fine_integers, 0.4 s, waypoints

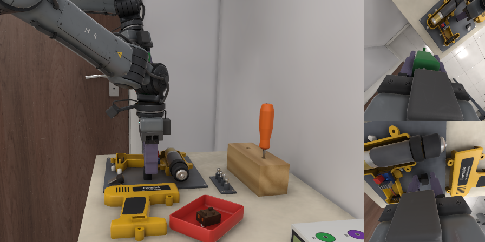R 198 -98 33, 1 0 -100, 0 -100 0, 31. L 197 172 240, 20 -26 -95, -76 -65 1, 46. Base. Camera 126 -878 297, 18 96 -19, 98 -18 2
19788,-9794,3295,31395,-42,162,3097,19686,17207,23999,26857,-12413,4427,4613,0,0,0

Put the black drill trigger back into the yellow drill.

19781,-9768,3321,31402,-40,170,0,19670,17229,24073,26838,-12435,4457,3676,-13,3,0
